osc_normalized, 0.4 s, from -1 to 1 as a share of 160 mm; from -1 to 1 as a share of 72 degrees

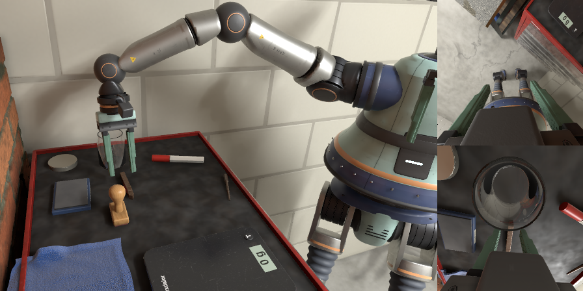R 394 -626 30, 14 17 -98, -75 66 0, 38. L 347 -19 240, 0 0 -100, 0 -100 0, 80. Camera 955 -184 473, -83 -30 -47, -38 92 7

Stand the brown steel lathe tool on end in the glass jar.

[0.001, 0.003, -0.079, 0.000, 0.000, 0.000, 0.17, 0.000, 0.000, 0.000, 0.000, 0.000, 0.000, -1.00]
